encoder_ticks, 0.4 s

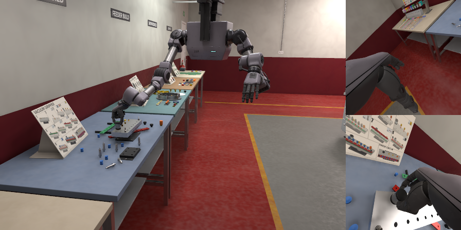R joints 39 2 33 -35 -83 111, 567 -402 124, 1 0 -100, -25 -97 0, 16, tips 13 25 124, 22 69 126, 5 43 67, -11 40 59, -27 38 53. L joints 10 29 120 26 -90 14, 498 375 336, 0 0 -100, -100 0 0, 96, tips 15 12 123, 26 -105 124, 5 -106 125, -16 -106 122, -40 -102 103. Torso joints 689. Base. Camera 2029 629 615, -89 -40 -24, -41 91 1
2495,2072,2428,1655,1103,3306,16,13,25,124,22,69,126,5,43,67,-11,40,59,-27,38,53,2162,2384,3413,2344,1027,2210,96,15,12,123,26,-105,124,5,-106,125,-16,-106,122,-40,-102,103,689,0,0,2048

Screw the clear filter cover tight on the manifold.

2506,2071,2408,1655,1098,3316,21,14,22,124,23,72,125,5,43,68,-12,40,58,-27,38,54,2163,2384,3413,2345,1027,2210,96,15,12,123,26,-105,124,5,-106,125,-16,-106,122,-40,-102,103,689,0,0,2048
